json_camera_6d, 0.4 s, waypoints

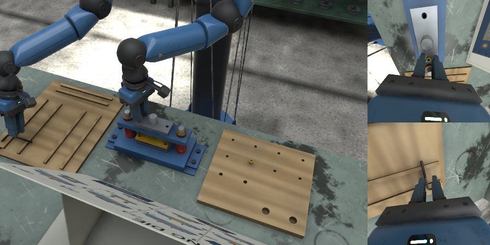R -531 26 1037, -13 86 50, -33 43 -84, 20. L -130 -24 977, -1 66 75, -60 59 -53, 20. Base. Camera 842, 1 -66 -75
{"right": {"position": [-0.531, 0.026, 1.037], "rotation": [0.936, 0.269, -0.228, -0.329, 0.435, -0.838], "gripper": 0.020}, "left": {"position": [-0.130, -0.024, 0.977], "rotation": [0.796, 0.460, -0.393, -0.605, 0.594, -0.531], "gripper": 0.020}, "base": [0.000, 0.000, 0.000]}

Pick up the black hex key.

{"right": {"position": [-0.531, 0.026, 1.037], "rotation": [0.936, 0.269, -0.228, -0.329, 0.435, -0.838], "gripper": 0.020}, "left": {"position": [-0.130, -0.024, 0.977], "rotation": [0.974, -0.165, 0.157, 0.227, 0.736, -0.637], "gripper": 0.020}, "base": [0.000, 0.000, 0.000]}
